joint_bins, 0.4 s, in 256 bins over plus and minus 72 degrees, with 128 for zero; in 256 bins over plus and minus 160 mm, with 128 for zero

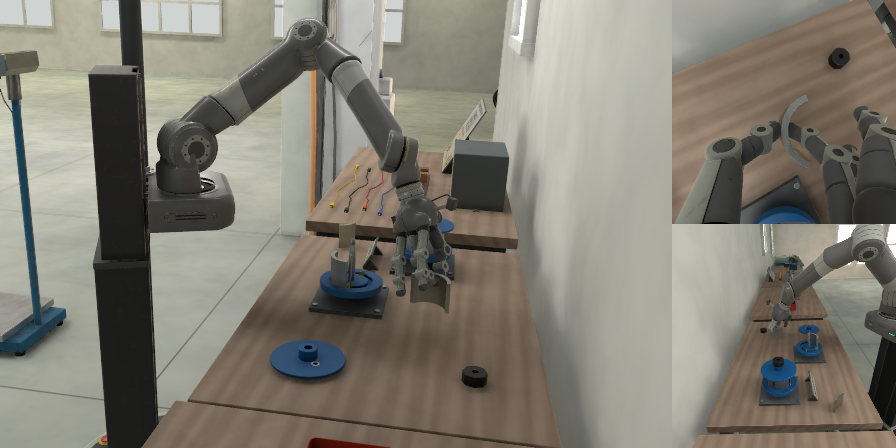R joints -17 50 -60 111 58 31 55, 568 -360 946, 23 -41 -88, -80 -59 6, 2, tips 0 -14 175, 30 99 175, 0 11 178, -30 97 175. Torso joints 781. Base. Camera -3 -1668 1508, 24 92 -31, 97 -24 4

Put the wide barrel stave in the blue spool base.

103 150 96 123 96 169 189 0 128 128 128 128 127 129 128 128 128 128 125 129 128 128 128 128
